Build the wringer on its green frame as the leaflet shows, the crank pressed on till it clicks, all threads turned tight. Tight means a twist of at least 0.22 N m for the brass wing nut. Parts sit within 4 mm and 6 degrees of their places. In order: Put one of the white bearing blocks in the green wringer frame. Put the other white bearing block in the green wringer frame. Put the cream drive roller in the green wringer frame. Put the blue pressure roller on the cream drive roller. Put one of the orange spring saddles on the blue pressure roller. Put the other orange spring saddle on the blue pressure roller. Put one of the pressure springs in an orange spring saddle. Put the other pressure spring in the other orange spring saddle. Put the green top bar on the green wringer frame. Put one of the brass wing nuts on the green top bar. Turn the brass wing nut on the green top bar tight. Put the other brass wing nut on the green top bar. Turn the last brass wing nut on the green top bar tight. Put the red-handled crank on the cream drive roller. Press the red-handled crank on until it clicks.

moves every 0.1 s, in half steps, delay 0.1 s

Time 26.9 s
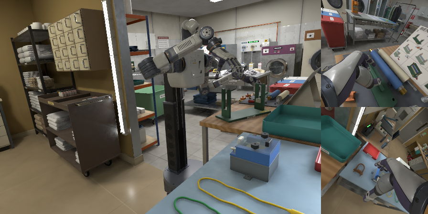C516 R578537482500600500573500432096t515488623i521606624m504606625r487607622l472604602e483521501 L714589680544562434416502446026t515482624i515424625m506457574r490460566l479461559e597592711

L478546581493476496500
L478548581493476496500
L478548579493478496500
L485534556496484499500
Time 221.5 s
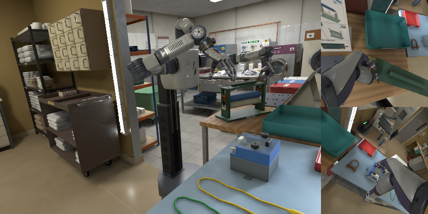C516 R566537470500600500574500432096t515488623i521606624m504606625r487607622l472604602e472521487 L670559582423558473438441552001t514465624i516442625m506456567r490459559l479459554e657528683

Lt502492498i501506499m500500498r499499499
L502492499t502490497i501508497m500499497r499499498l500500499
L502480499t502489497i501509497r500499498l500499498
L501476498t502491497i501507497m500499498r500499498
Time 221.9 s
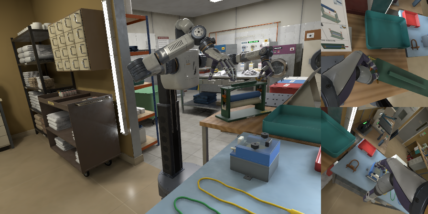C516 R566537470500600500574500432096t515488623i521606624m504606625r487607622l472604602e472521487 L670558582423558473438441552000t514464624i516442625m506455565r490458558l478459553e657528683

Lt501495499i500504499m500500499
Lt501496499m500501501r500500501l501501501
L500500500m500501502
Lm500501502r500501502
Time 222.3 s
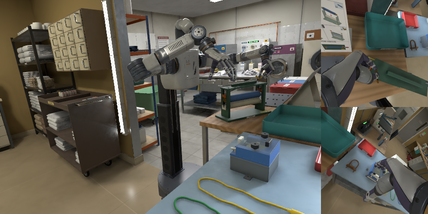C516 R566537469500600500574500432096t515488623i521606624m504606625r487607622l472604602e472521487 L670555582423558473438441552000t514464624i516441626m506456564r490457558l479459552e657527683

Lm500500502l500500501
L497504503503498497500
L495508505505496495500
L495510503
L498508501
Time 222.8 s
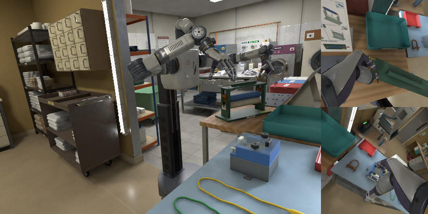C516 R566537469500600500574500432096t515488623i521606624m504606625r487607622l472604602e472521487 L669556582424560473436441550000t514464624i516441626m506456567r490458559l478459554e657527683

L500508500
L500506500
L496504499
L494502498
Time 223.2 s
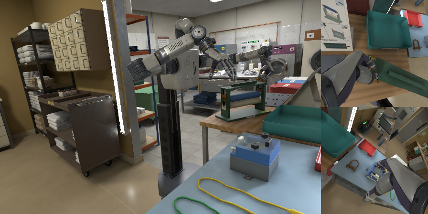C516 R566537469500600500574500432096t515488623i521606624m504606625r487607622l472604602e472521487 L669558582425560473436441549000t514464624i516441626m506456567r490458559l478459554e657527684

L499502496
L505500495
L508500500
L509500507
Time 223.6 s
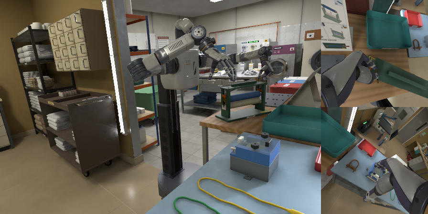C516 R566537469500600500574500432096t515488623i521606624m504606625r487607622l472604602e472521487 L669558582425560473436441549000t514464624i516441626m506456567r490458559l478459554e657528683

L501500511
L493500509
L491500502
L495500495
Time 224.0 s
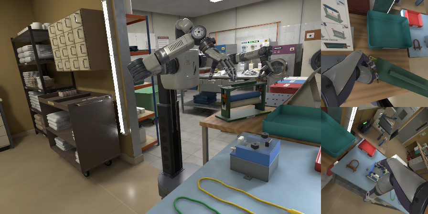C516 R566537470500600500574500432096t515488623i521606624m504606625r487607622l472604602e472521487 L669558583425560473436441549000t514464624i516441626m506456567r490458559l478459554e657527684

L500502494
L503504497
hold
L500504500
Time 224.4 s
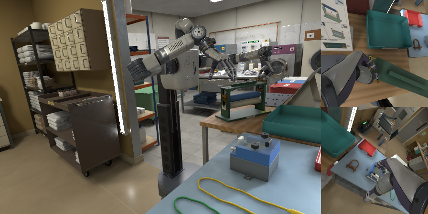C516 R566537469500600500574500432096t515488623i521606624m504606625r487607622l472604602e472521487 L669559582425560473436441549000t514464624i516441626m506456567r490458559l478459554e657528684

L500504500
hold
hold
hold
